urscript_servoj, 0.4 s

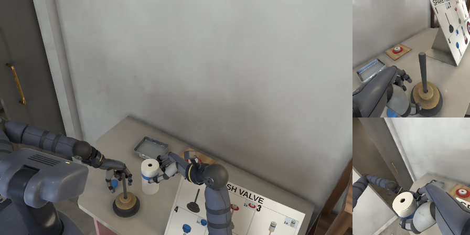R joints 53 25 -10 117 -80 94 -124, 388 -64 331, -53 66 -53, 78 63 0, 32, tips 20 14 124, 14 78 125, 6 45 63, -10 43 56, -22 41 51. L joints 103 65 -115 130 73 -34 55, 427 124 87, -18 -38 -91, -91 42 0, 37, tips 15 -11 124, 15 -82 125, 6 -43 74, -10 -40 66, -21 -39 59. Torso joints 666. Base. Camera -128 -455 1078, 67 41 -63, 55 -84 4
servoj([0.9270, 0.4355, -0.1727, 2.0495, -1.3932, 1.6458, -2.1590]) # right
rq_move(169) # right
set_thumb([0.020, 0.014, 0.124]) # right
set_index([0.014, 0.078, 0.125]) # right
set_middle([0.006, 0.045, 0.063]) # right
set_ring([-0.010, 0.043, 0.056]) # right
set_little([-0.022, 0.041, 0.051]) # right
servoj([1.7922, 1.1353, -2.0077, 2.2644, 1.2761, -0.5873, 0.9620]) # left
rq_move(158) # left
set_thumb([0.015, -0.011, 0.124]) # left
set_index([0.015, -0.082, 0.125]) # left
set_middle([0.006, -0.043, 0.074]) # left
set_ring([-0.010, -0.040, 0.066]) # left
set_little([-0.021, -0.039, 0.059]) # left
set_torso([0.666])
set_base([0.000, 0.000, 0.0000])

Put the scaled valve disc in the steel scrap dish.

rq_move(210) # right
set_thumb([0.020, 0.034, 0.121]) # right
set_index([0.017, 0.059, 0.122]) # right
set_little([-0.021, 0.041, 0.051]) # right
servoj([1.6751, 1.0592, -1.9817, 2.2925, 1.0214, -0.5921, 1.1912]) # left
rq_move(178) # left
set_thumb([0.015, -0.015, 0.124]) # left
set_index([0.015, -0.078, 0.125]) # left
set_little([-0.022, -0.039, 0.060]) # left
set_base([0.000, 0.000, -0.0001])
